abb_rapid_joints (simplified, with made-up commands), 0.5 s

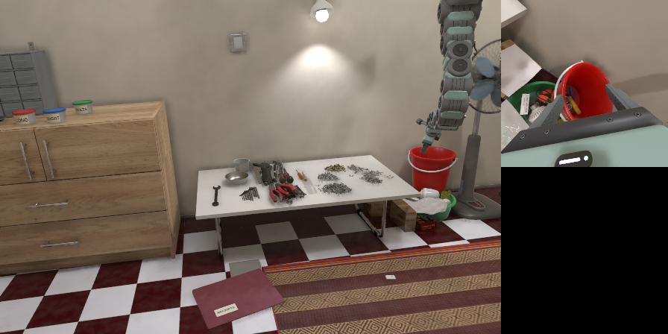R joints 22 -11 -1 30 2 -12 107, 445 -122 407, 70 -25 -67, 45 -57 69, 95. Torso joints 25. Base. Camera -1467 1013 1065, 94 -7 -34, -10 -99 -6
MoveAbsJ [22.0,-11.5,-1.5,29.9,1.9,-12.5,106.6], v10, fine, tool0;
g_MoveTo 95.1;
Set_torso [25.0];
Set_base [0.0,0.0,0.0];

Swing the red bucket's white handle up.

MoveAbsJ [38.2,-11.8,-14.5,22.4,-25.0,0.6,92.7], v150, fine, tool0;
g_MoveTo 110.0;
Set_base [0.1,0.0,0.0];
